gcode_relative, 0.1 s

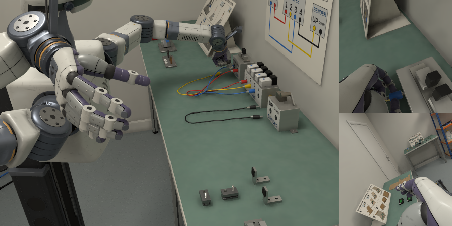R 343 -429 503, 94 -6 -35, -4 -100 7, 96, tips 15 -12 123, 21 106 124, 4 106 125, -13 107 122, -28 104 102. L 496 734 30, 40 -6 -92, 30 -93 19, 1, tips 15 -35 105, 19 -58 107, 6 -46 62, -11 -43 56, -22 -42 51. Base. Camera 468 -868 734, -15 85 -50, 99 13 -7

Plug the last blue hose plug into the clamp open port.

T2 G91 G1 X0.0 Y0.0 Z0.0 A0.0 B0.0 C0.0 S0.0
T2 M100 (thumb) -3.0 10.0 5.0
T2 M100 (index) -1.0 -10.0 6.0
